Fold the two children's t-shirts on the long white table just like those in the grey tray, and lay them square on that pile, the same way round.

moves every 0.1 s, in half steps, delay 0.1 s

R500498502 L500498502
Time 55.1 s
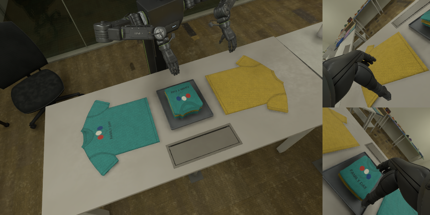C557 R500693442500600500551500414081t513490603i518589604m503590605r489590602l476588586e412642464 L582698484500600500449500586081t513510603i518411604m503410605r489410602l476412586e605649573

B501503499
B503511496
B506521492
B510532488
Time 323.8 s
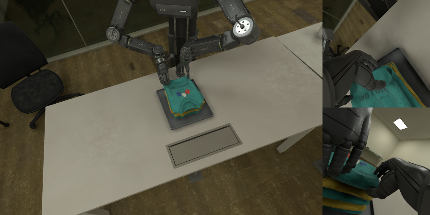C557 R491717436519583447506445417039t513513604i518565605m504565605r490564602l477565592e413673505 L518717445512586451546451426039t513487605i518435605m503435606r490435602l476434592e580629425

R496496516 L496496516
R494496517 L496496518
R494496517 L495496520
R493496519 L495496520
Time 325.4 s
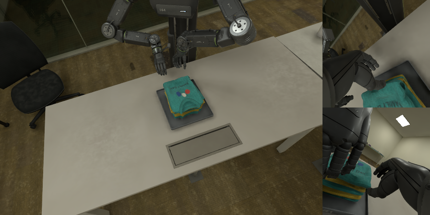C557 R487707449518586453506451413038t512514604i518564605m504565605r490565602l477566592e406669511 L514707458510590457547457423038t513486604i518436605m503435606r490435602l476434592e576628424

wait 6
R502498500
hold
hold
hold
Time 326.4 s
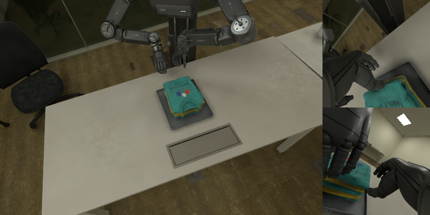C557 R487705449517587454507452412038t512514604i518564605m504565605r490565602l477566592e405668510 L514705458510590458547459422038t513486604i518436605m503435606r490435602l476434592e577627424

R496498499t500497500i500503500m500503500r500503500l500504500 L508498501502498500500t500503500i500497500m500497500r500497500l501496500
R490496501502502500500t500491500i500509500m500508500r500509500l500509500 L514496500502496500500t500508500i500491500m500492500r500492500l501491500
R484494500t500486500i500514500m500514500r500514500l500511499 L525496497502494500500t500514500i500486500m500487499r500487500l500487498
R478494499502504500500t500483500i500517500m500517500r500516500l500511497 L531494496502492500500t500517500i500485500m500484499r500484500l500487496
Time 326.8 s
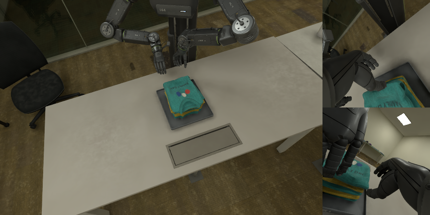C557 R486705449517587454506453412048t512509604i518570605m504570605r490570602l477573592e404668510 L515705458510591459548459422048t513490605i518430605m503430606r490430602l477427592e578627424

R472492496502504502500t500483499i500516499m500517500r500517500l500513494 L541494495502490502500t500518499i500486500m500482500r500485500l500488495
R462490495504504502500 L549492492504488502500l500491496
R454486494504506502500i500505499l500506497 L562490492506484503500i500494499r500494500
R444484495506506503500l499503498 L572488489506482503500r500496500
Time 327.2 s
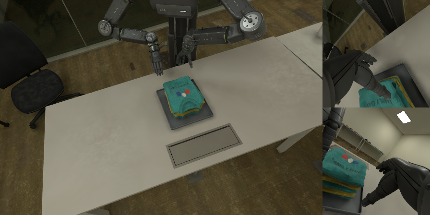C557 R481704448516588455505454411081t512491604i518588604m504589605r490589602l477586587e402665512 L522704457511591461553461425081t513510604i518413605m503411606r490413602l477413586e586625426

R438482494506508503500 L582486488508480503500e617486565
R430480493508508503500 L591484485508476503500e626488585
R425478490508508503500 L599484484508474503500e633492608
R421478490508510503500 L603484483508474503500e627490623
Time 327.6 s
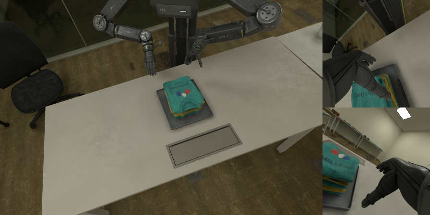C557 R470701447513590458502458409081t512490603i518589604m504589605r490590602l477586587e396659514 L535702455514593466562466430081t513511603i518411604m503410606r490410602l477412586e605623436

R421476490508510503500 L603482485508474503500
R422478492508510503500 L601484485508474503500
R428478493506508503500 L595484486508476501500
R432482493505508505500 L586486487506478501500
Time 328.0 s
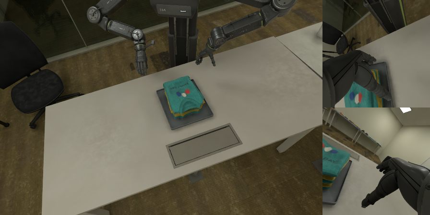C557 R458698445509592462498462408081t512490603i518589604m504589605r490590602l477585587e390650519 L552700452516595473573470438081t513511603i518411604m503410606r490410602l477412586e624621457

R440484492506506503500 L576488490506480501500
R448486493506506503500 L566488490506484501500
R458488495504506502500e487468508 L554490491504486501500
R466490498 L543492493504490501500
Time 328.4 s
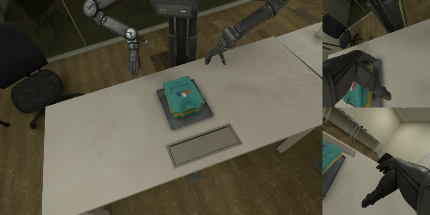C557 R448695444506593464495465407081t512490603i518589604m504589605r490590602l477585587e386643522 L564698450517596478579473445081t513511603i518411604m503410606r490410602l477412586e632619474

R474492499502504502500 L535494494502492500500
R480494499 L527496497502494500500
L516496500
hold
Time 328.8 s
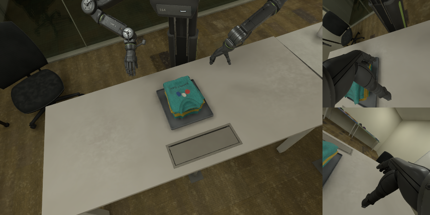C557 R444694443505594465494466406081t512490603i518589604m504589605r490590602l477585587e385639524 L570697449518596480582474448081t513511603i518411604m503410606r490410602l477412586e634619482

R498498502 L502498500500498500500
hold
L500500502
hold
hold
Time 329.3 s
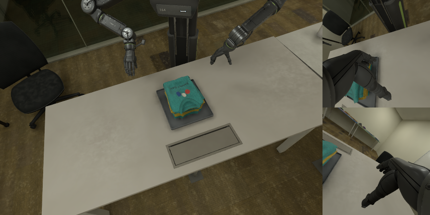C557 R443694443505594465494466406081t512490603i518589604m504589605r490590602l477585587e385638524 L570697449518596481582475449081t513511603i518411604m503410606r490410602l477412586e635619483

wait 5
R499500504
hold
hold
hold
hold
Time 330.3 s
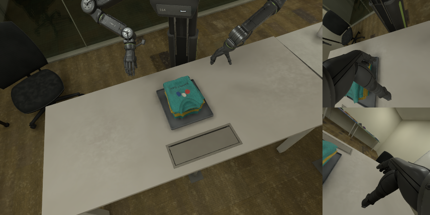C557 R443694443505594465494466406081t512490603i518589604m504589605r490590602l477585587e385638524 L570697449518596481582475449081t513511603i518411604m503410606r490410602l477412586e635619483

hold
hold
hold
hold
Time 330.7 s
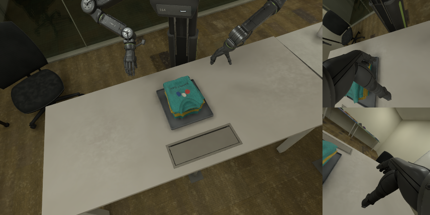C557 R443694443505594465494466406081t512490603i518589604m504589605r490590602l477585587e385638524 L570697449518596481582475449081t513511603i518411604m503410606r490410602l477412586e635619483

hold
hold
hold
hold
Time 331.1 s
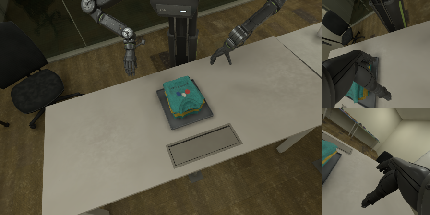C557 R443694443505594465494466406081t512490603i518589604m504589605r490590602l477585587e385638524 L570697449518596481582475449081t513511603i518411604m503410606r490410602l477412586e635619483

done
